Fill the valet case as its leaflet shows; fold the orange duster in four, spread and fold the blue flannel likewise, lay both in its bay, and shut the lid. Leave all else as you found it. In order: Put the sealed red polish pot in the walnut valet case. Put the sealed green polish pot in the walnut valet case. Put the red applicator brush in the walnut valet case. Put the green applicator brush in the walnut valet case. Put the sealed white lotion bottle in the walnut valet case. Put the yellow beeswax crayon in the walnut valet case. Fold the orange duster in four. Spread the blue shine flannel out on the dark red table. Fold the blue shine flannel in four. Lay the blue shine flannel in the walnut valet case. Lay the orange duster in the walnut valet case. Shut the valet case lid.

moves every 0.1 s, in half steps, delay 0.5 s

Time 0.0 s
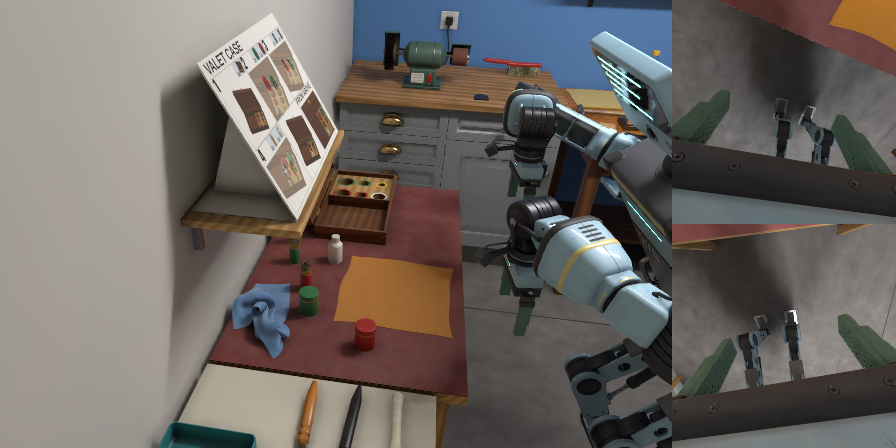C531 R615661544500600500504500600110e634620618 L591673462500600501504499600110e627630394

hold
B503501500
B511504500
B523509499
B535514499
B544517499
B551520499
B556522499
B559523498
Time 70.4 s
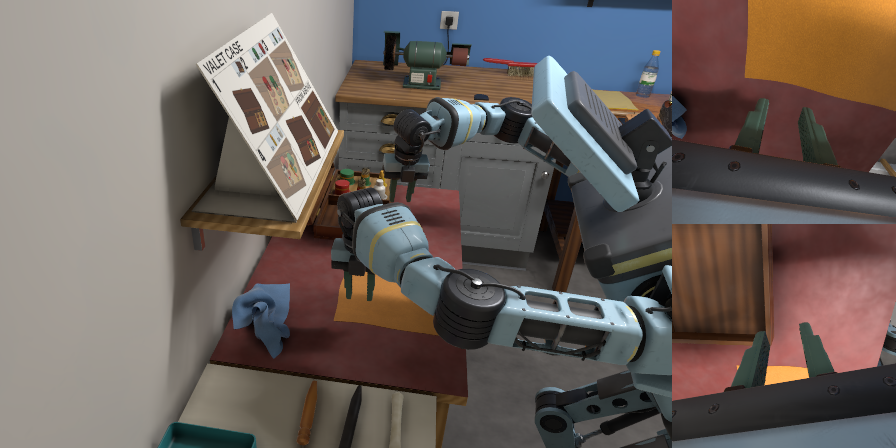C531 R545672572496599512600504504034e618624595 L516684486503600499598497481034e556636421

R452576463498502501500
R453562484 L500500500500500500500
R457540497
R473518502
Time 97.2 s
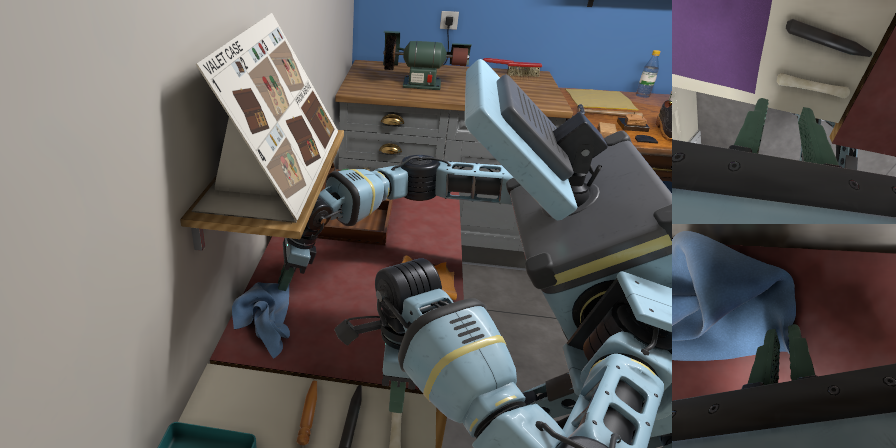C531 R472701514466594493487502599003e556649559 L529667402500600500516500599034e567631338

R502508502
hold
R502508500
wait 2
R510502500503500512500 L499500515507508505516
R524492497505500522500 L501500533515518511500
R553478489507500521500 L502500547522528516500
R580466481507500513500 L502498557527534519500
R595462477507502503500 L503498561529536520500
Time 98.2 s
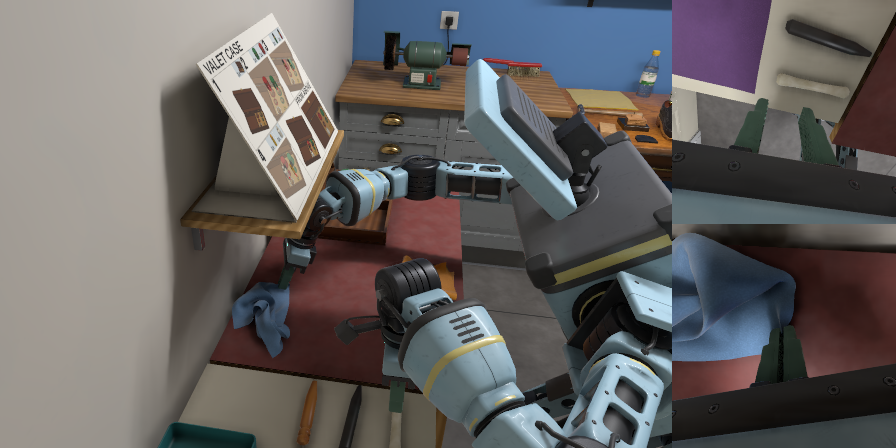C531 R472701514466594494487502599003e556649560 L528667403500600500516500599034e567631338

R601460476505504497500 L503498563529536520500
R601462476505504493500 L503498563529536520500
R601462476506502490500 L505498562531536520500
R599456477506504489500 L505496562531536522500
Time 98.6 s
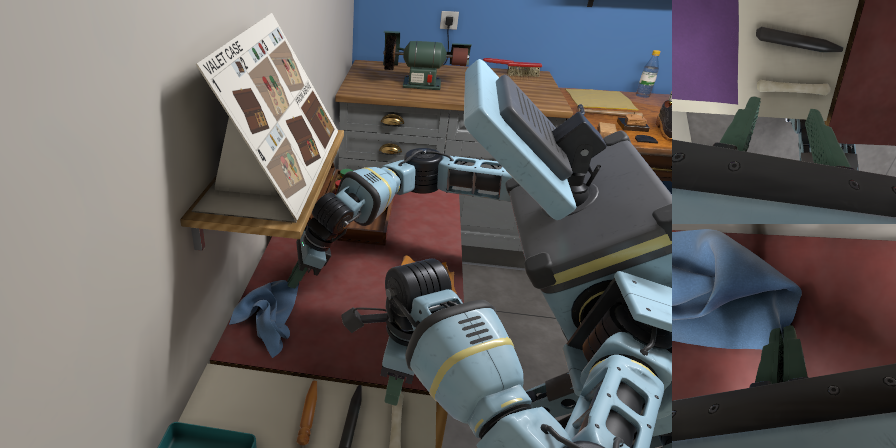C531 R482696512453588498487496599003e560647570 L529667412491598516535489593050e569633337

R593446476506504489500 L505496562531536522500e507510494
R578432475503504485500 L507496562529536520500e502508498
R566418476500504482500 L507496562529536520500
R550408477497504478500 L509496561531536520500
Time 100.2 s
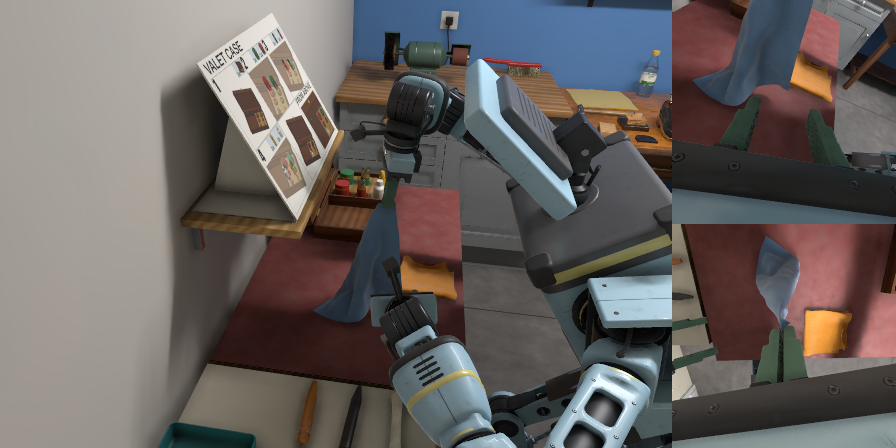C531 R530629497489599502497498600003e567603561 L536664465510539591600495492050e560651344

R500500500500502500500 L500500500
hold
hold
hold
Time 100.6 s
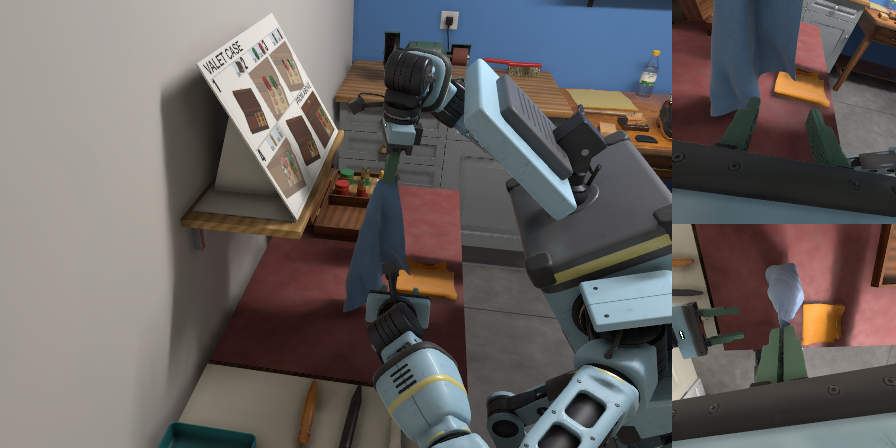C531 R530620497490599502498498600003e568599558 L537667471515534593599500484050e556657348

hold
hold
hold
hold
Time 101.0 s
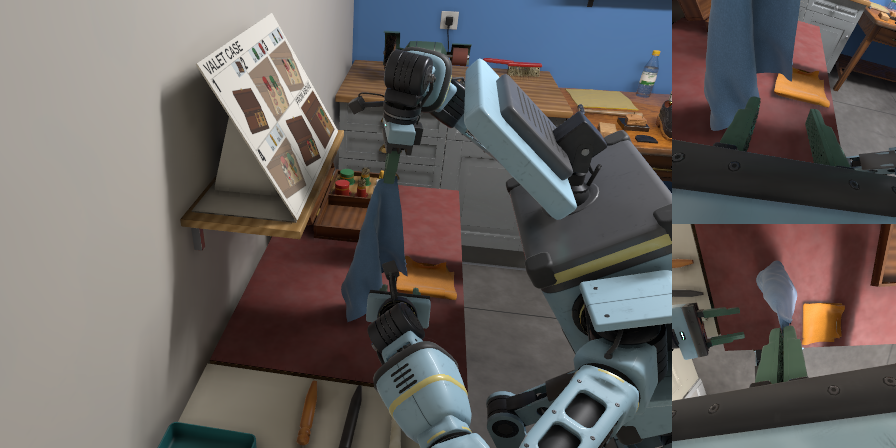C531 R530620497490599502499498600003e568599558 L537667471515534593599500485050e556656348

hold
hold
hold
hold
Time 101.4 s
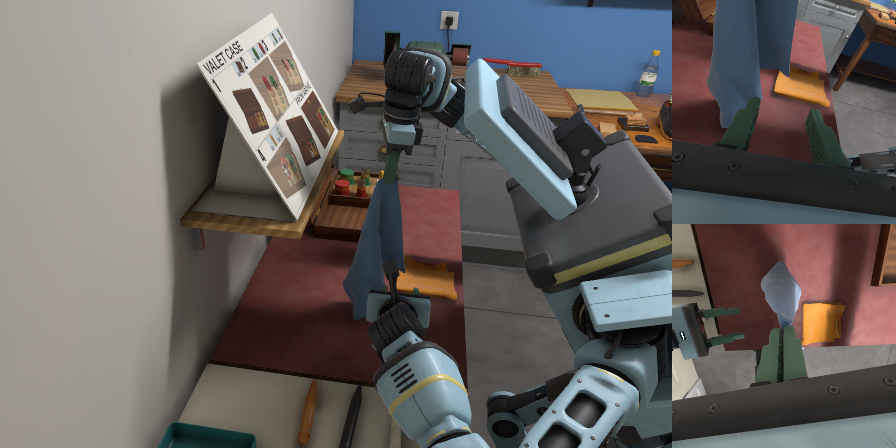C531 R530620497490599502499498600003e568599558 L537667471515534593599500485050e556656348

hold
hold
hold
hold
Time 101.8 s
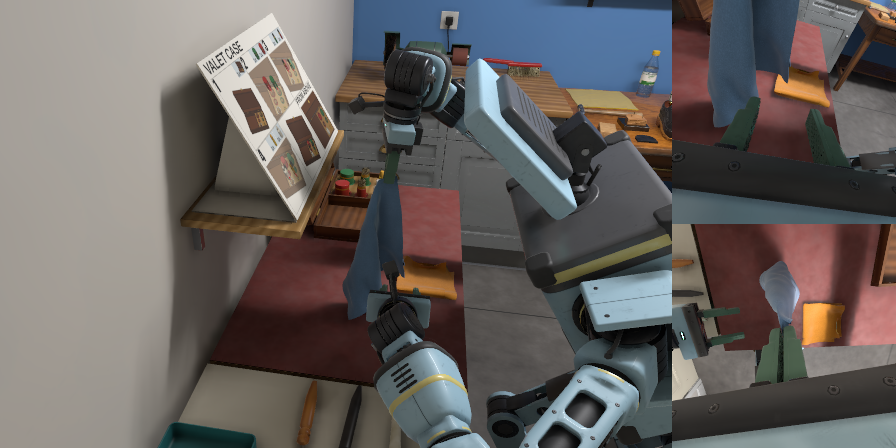C531 R530620497490599502499498600003e568599558 L537667471515534593599500485050e556656348

hold
hold
hold
hold
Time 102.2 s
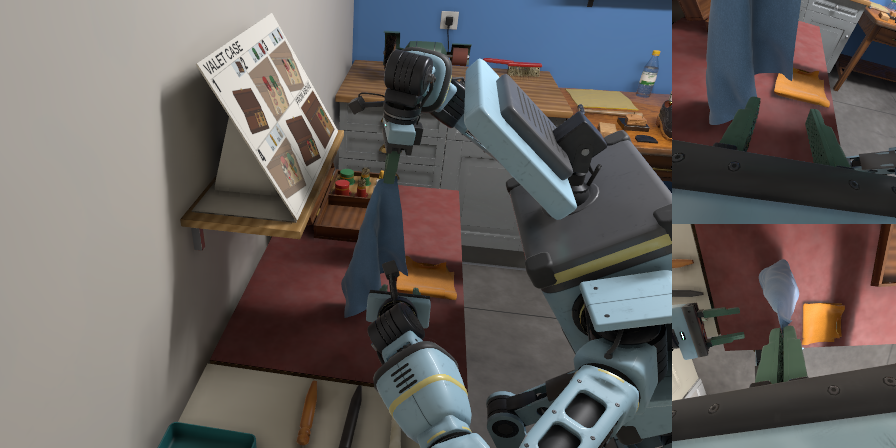C531 R530620497490599502499498600003e568599558 L537667471515534593599500485050e556656348

hold
hold
hold
hold
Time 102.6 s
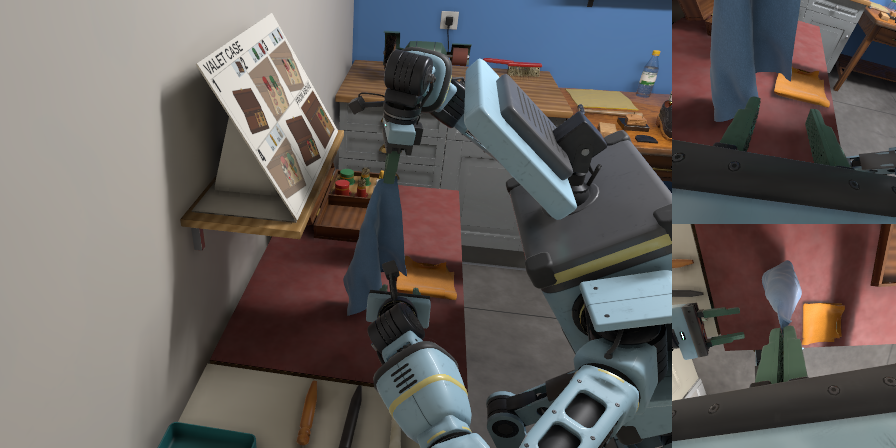C531 R530620497490599502499498600003e568599558 L537667471515534593599500485050e556656348

hold
hold
hold
hold
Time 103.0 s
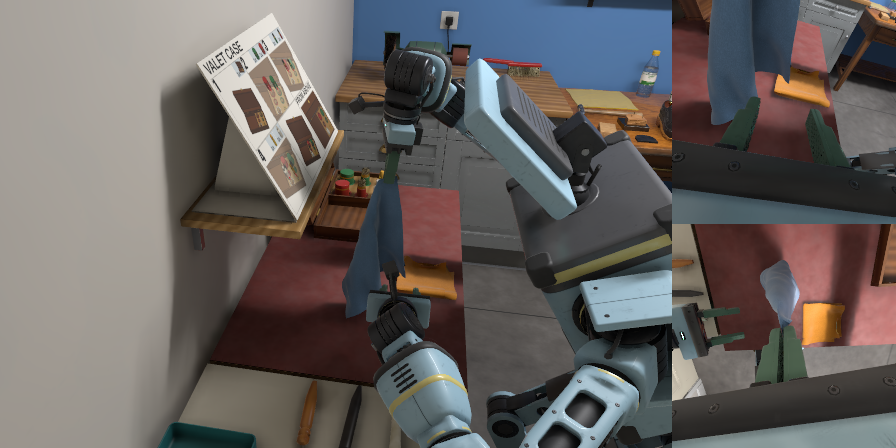C531 R530620497490599502499498600003e568599558 L537667471515534593599500485050e556656348

hold
hold
hold
hold
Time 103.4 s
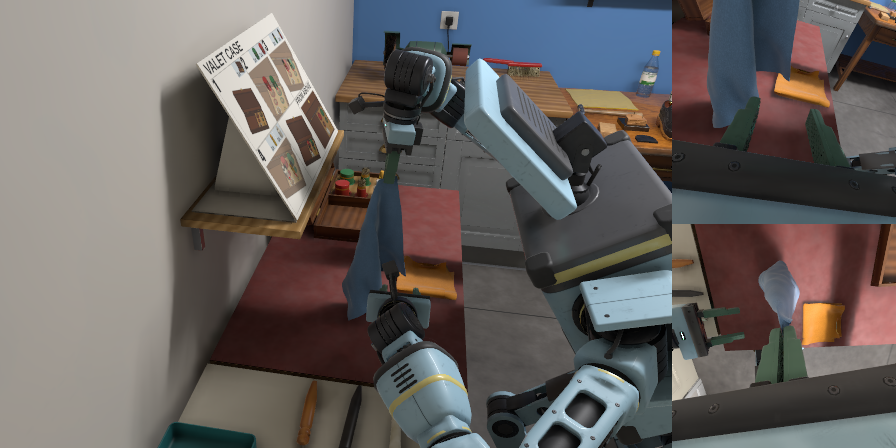C531 R530620497490599502499498600003e568599558 L537667471515534593599500485050e556656348

hold
hold
hold
hold
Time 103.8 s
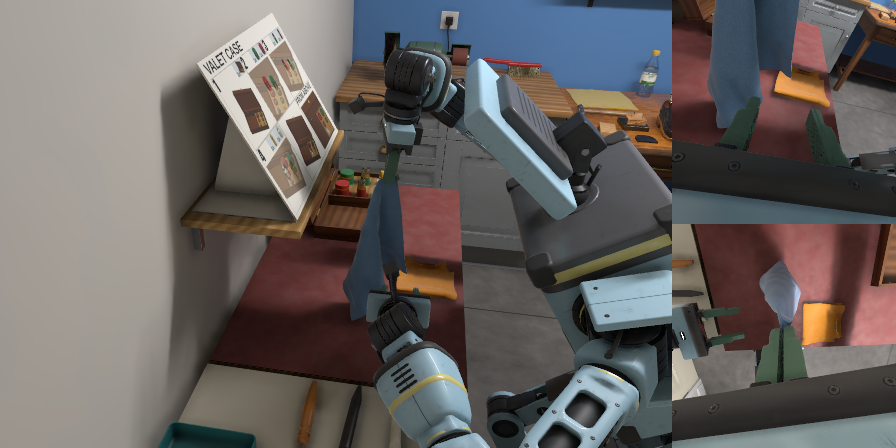C531 R530620497490599502499498600003e568599558 L537667471515534593599500485050e556656348

hold
hold
hold
hold
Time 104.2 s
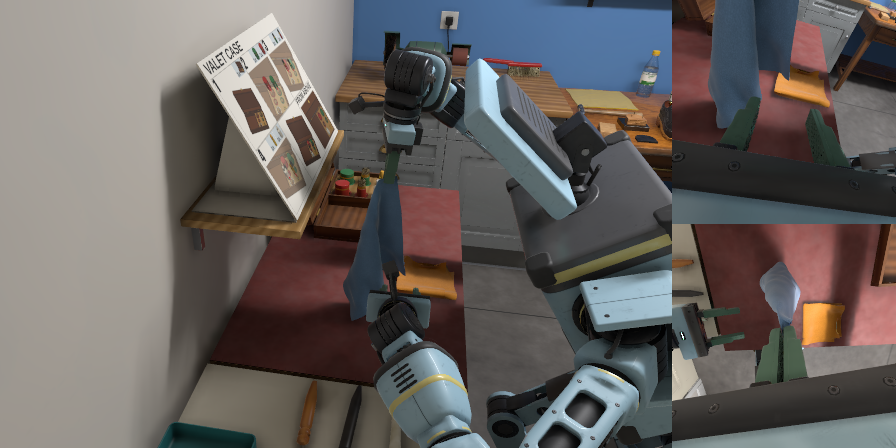C531 R530620497490599502499498600003e568599558 L537667471515534593599500485050e556656348

hold
hold
hold
hold
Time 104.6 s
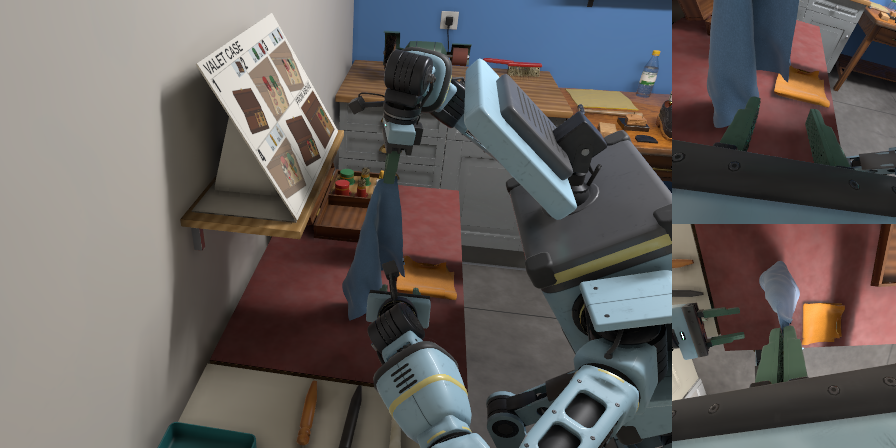C531 R530620497490599502499498600003e568599558 L537667471515534593599500485050e556656348

hold
hold
hold
hold
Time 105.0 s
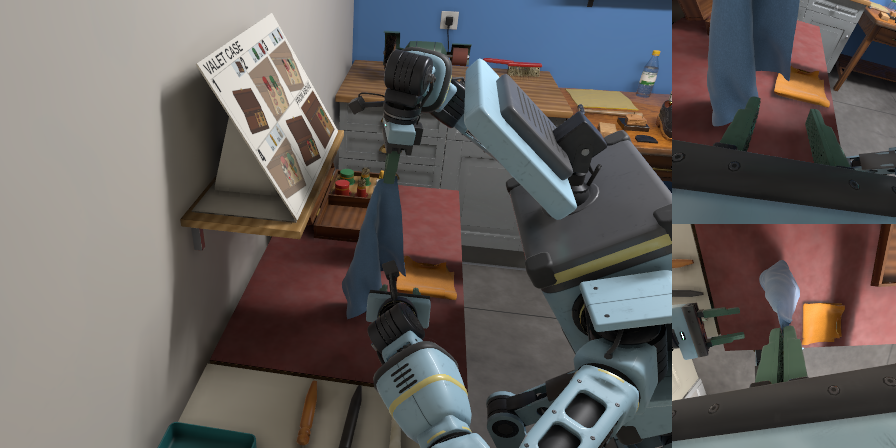C531 R530620497490599502499498600003e568599558 L537667471515534593599500485050e556656348

hold
R500500500498510500500 L501502504500496500500
R500500500498522500500 L504504509500490500500
R500500500498532500500 L504506511500488500500
R500500500496540501500 L504504509500490500500
R500500500494542501500 L503502503500494500500
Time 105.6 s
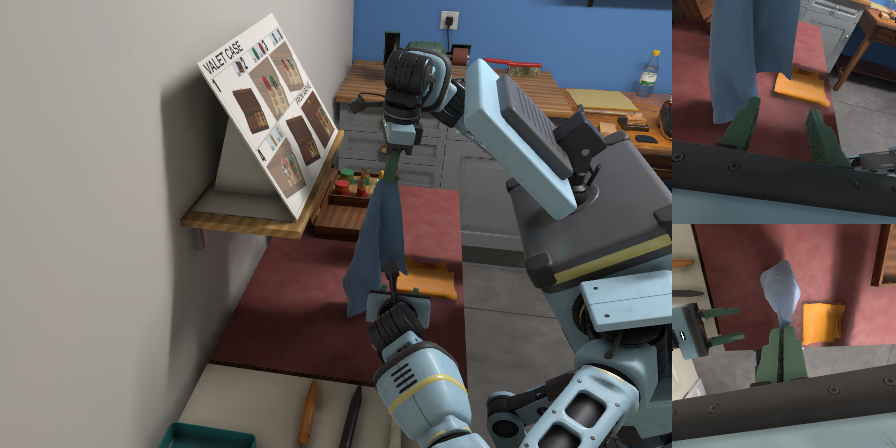C531 R530620497490599502499498600003e568599558 L537667471515534593599500485050e556656348

R500500500494544501500
R500500500496544501500e510488500 L500500500
R498500500496544501500
R500498500496542501500
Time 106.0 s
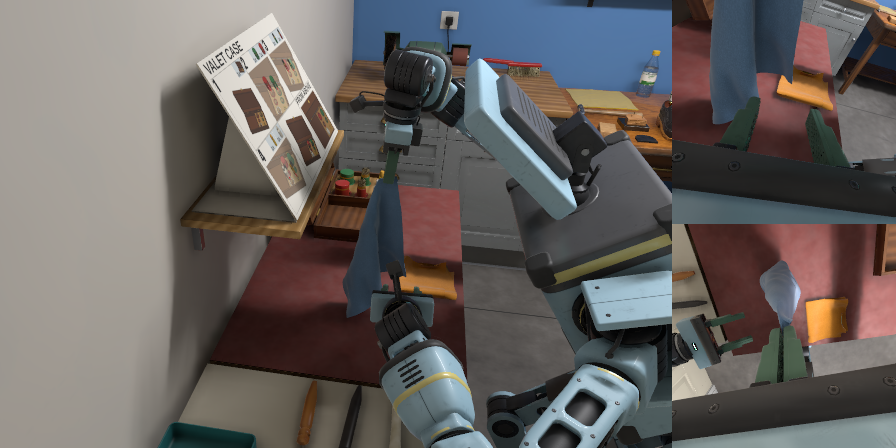C531 R530620497490599502513499599003e568598558 L537668473509534594600500490050e556655348

R500500500496542501500
R500500500497534503500
R500500500497524503500
R500500500498514500500
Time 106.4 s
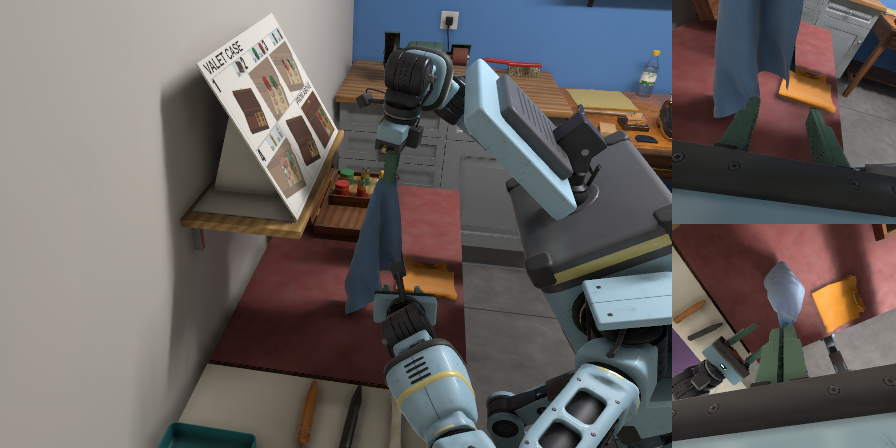C531 R530620497490599502548503588003e570596558 L538668473507534594600500493050e556655348

hold
R500500500
hold
hold
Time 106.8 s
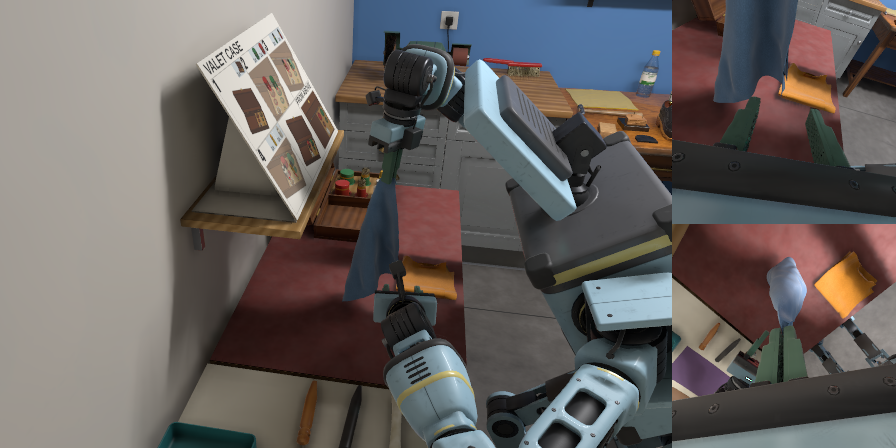C531 R530620497489599502569506572003e571595559 L538668473507534594600500493050e556655348

hold
hold
hold
hold
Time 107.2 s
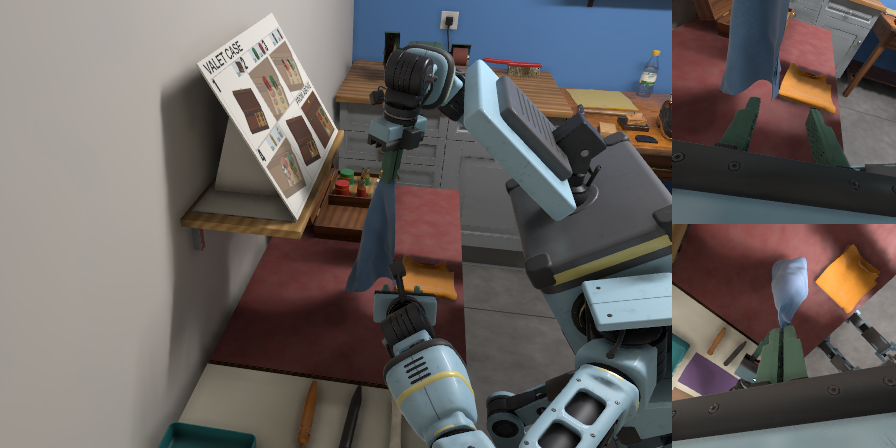C531 R530620497489599502573507568003e571595559 L538668473507534594600500493050e556655348

hold
hold
hold
hold
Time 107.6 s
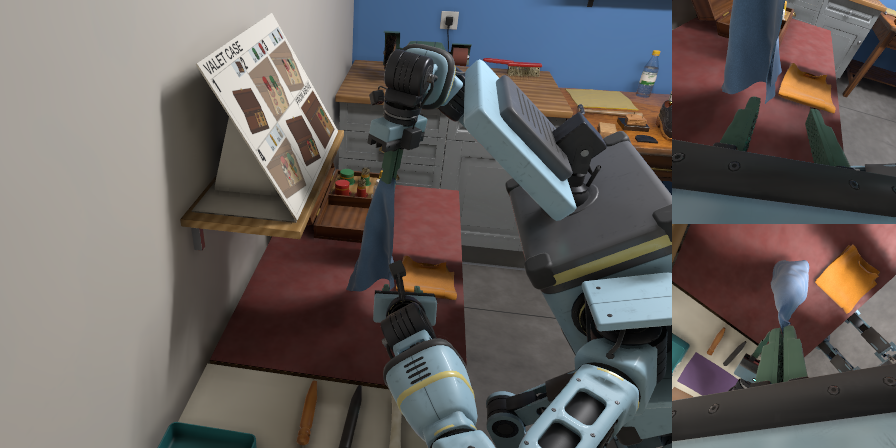C531 R530620497489599502573507568003e571595559 L538668473507534594600500493050e556655348

hold
hold
hold
hold
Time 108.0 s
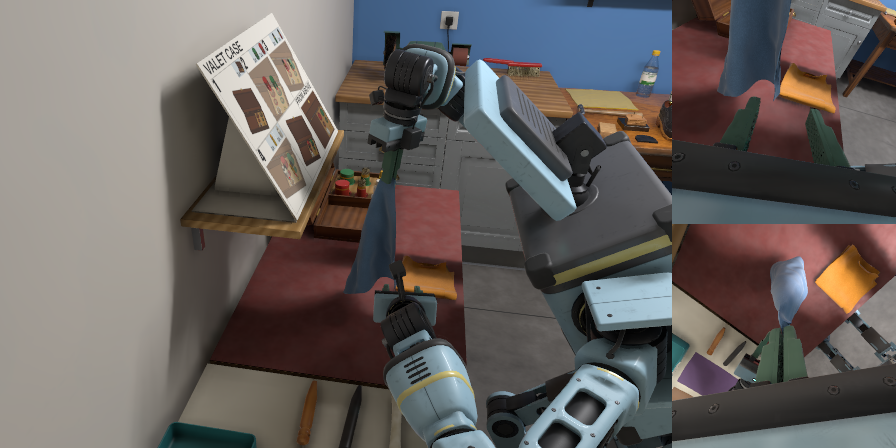C531 R530620497489599502573507568003e571595559 L538668473507534594600500493050e556655348

hold
hold
hold
hold
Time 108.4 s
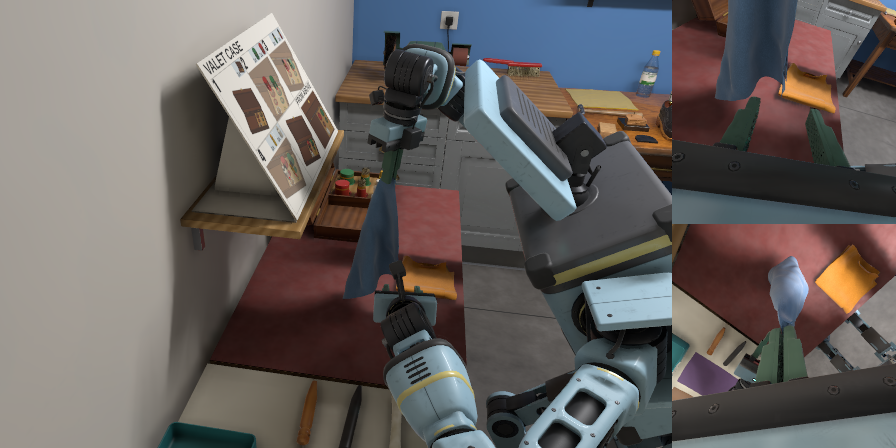C531 R530620497489599502573507568003e571595559 L538668473507534594600500493050e556655348

hold
hold
hold
hold
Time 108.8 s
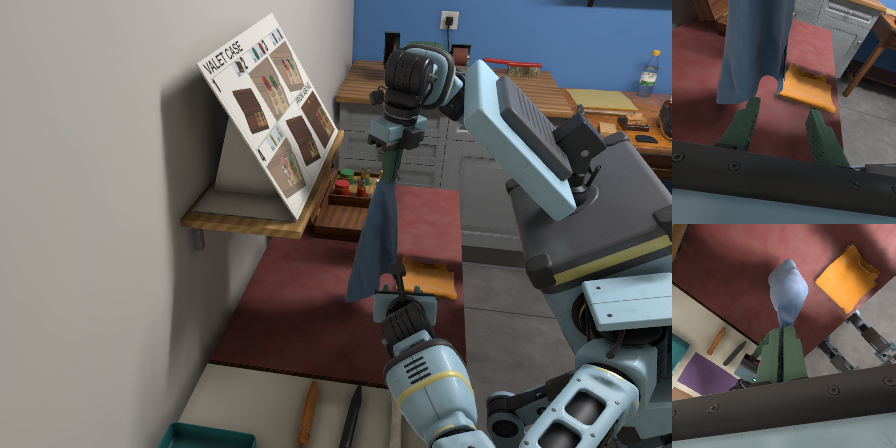C531 R530620497489599502573507568003e571595559 L538668473507534594600500493050e556655348

hold
hold
hold
hold
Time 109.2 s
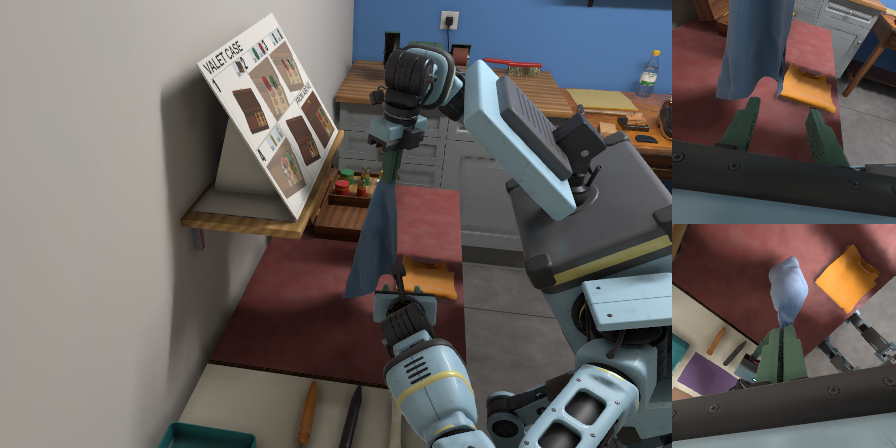C531 R530620497489599502573507568003e571595559 L538668473507534594600500493050e556655348

hold
hold
hold
hold
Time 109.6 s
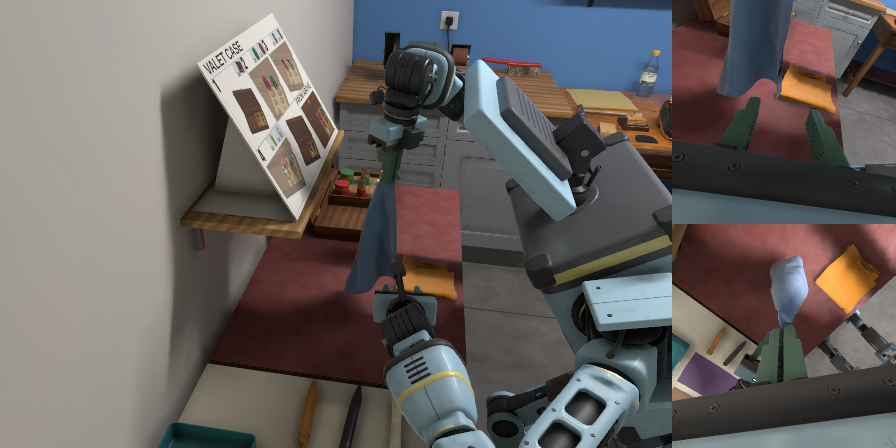C531 R530620497489599502573507568003e571595559 L538668473507534594600500493050e556655348

hold
hold
hold
hold
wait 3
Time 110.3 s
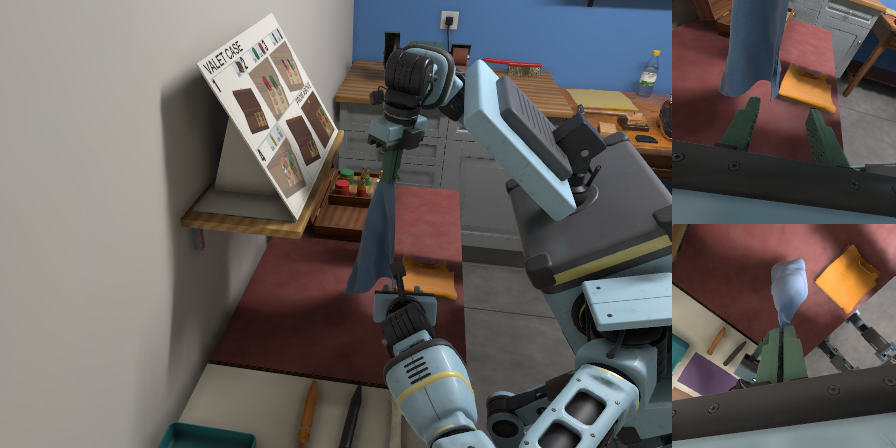C531 R530620497489599502573507568003e571595559 L538668473507534594600500493050e556655348

hold
hold
hold
hold
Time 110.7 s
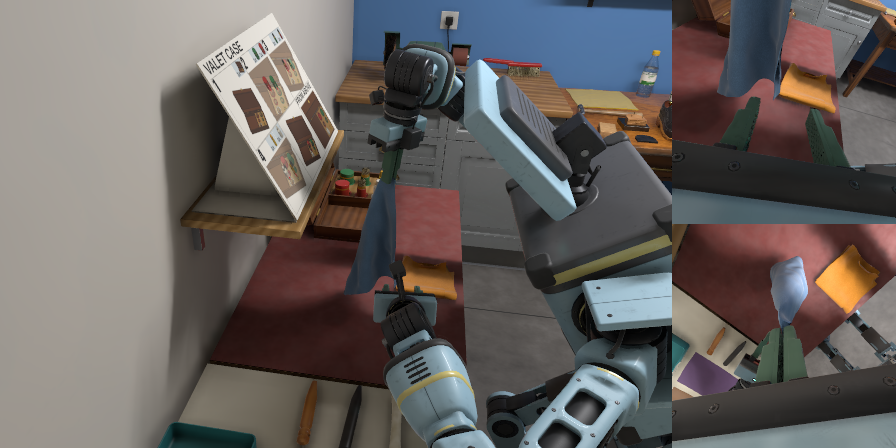C531 R530620497489599502573507568003e571595559 L538668473507534594600500493050e556655348

hold
hold
hold
hold
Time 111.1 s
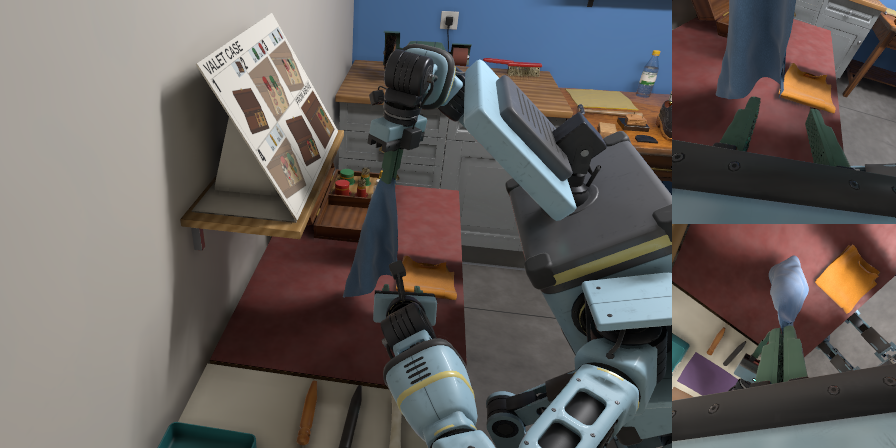C531 R530620497489599502573507568003e571595559 L538668473507534594600500493050e556655348

hold
hold
hold
hold
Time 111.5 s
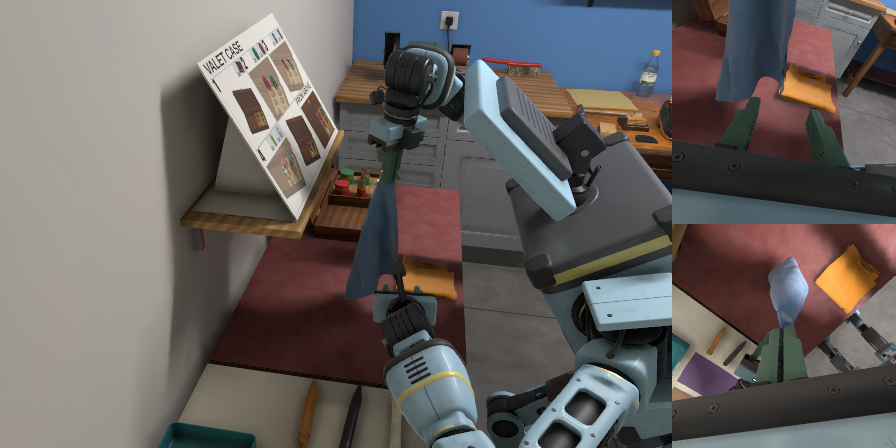C531 R530620497489599502573507568003e571595559 L538668473507534594600500493050e556655348

hold
hold
hold
hold
hold
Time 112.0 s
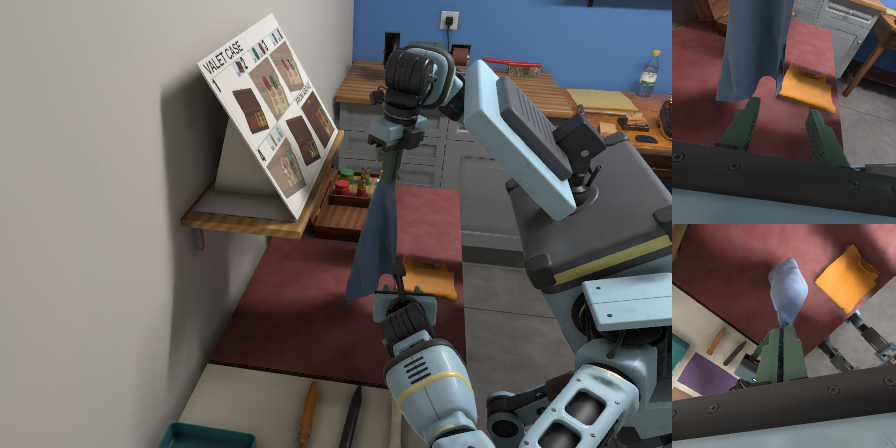C531 R530620497489599502573507568003e571595559 L538668473507534594600500493050e556655348

hold
hold
hold
hold
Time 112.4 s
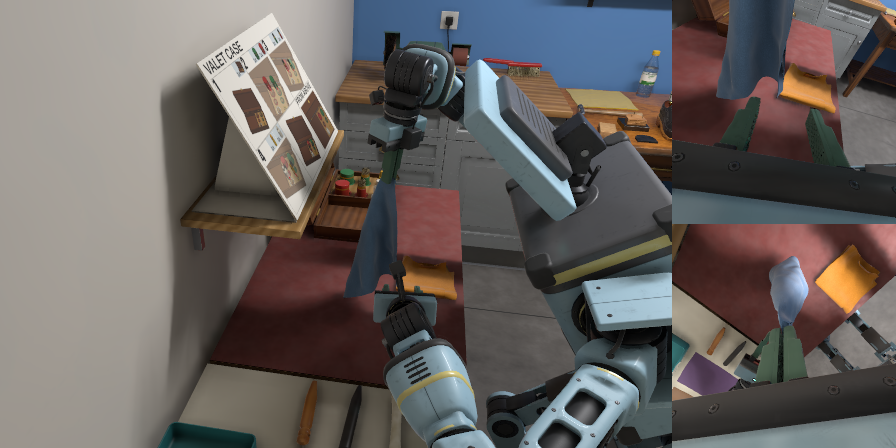C531 R530620497489599502573507568003e571595559 L538668473507534594600500493050e556655348

hold
hold
hold
hold
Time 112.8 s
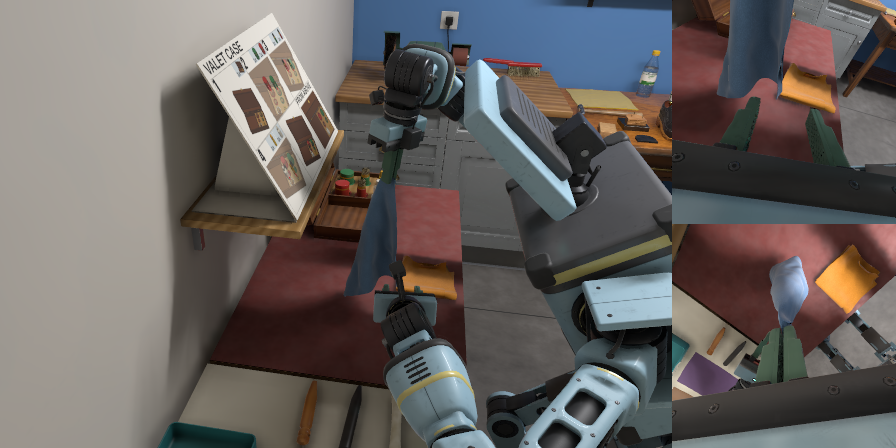C531 R530620497489599502573507568003e571595559 L538668473507534594600500493050e556655348

L496512519500506500484e483504518
L492524539500512500500
L492528551500512500500
L497528554500508500500
L502522549500504502500
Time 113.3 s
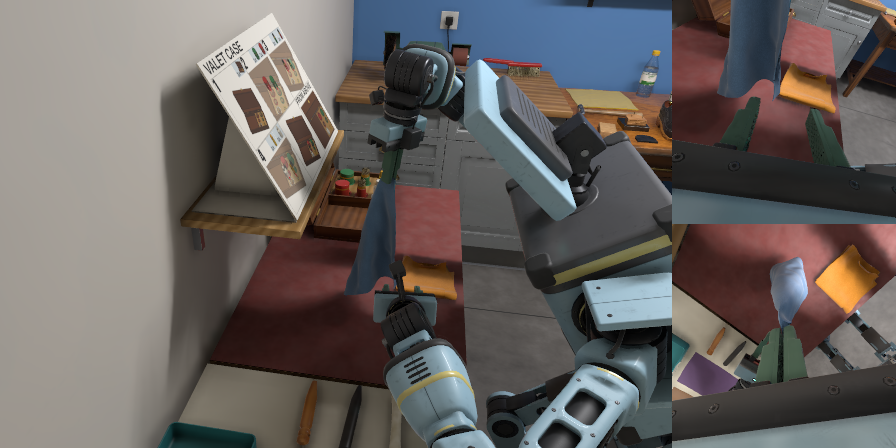C531 R530620497489599502573507568003e571595559 L538668473507534594600500493050e556655348

L506516540
L503508524
L502502508
hold
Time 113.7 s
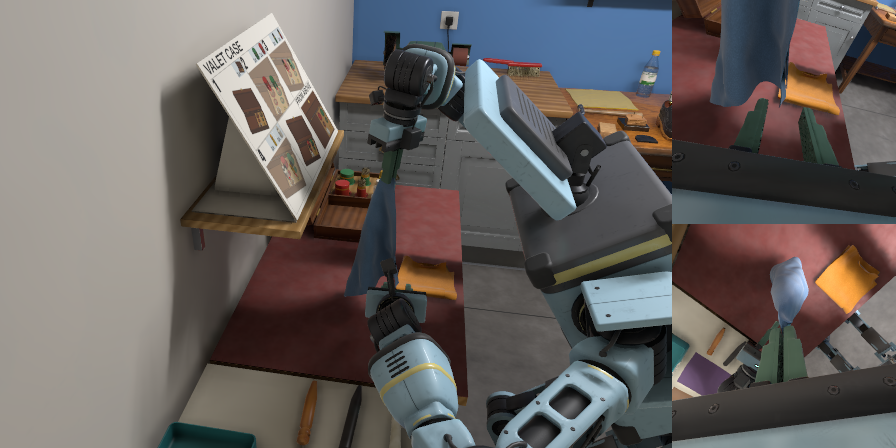C531 R530620497489599502573507568003e571595559 L536674483514534593599500485034e549659357

hold
hold
hold
hold
